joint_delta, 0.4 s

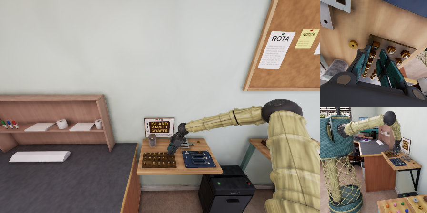R joints 117 51 39 106 -62 -40 -43, 728 -274 52, 9 36 -93, -97 25 1, 27. Torso joints 716. Base. Camera 139 -25 728, 88 -24 -41, -26 -96 0

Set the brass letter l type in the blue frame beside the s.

R489495497495498512497500 B500500500
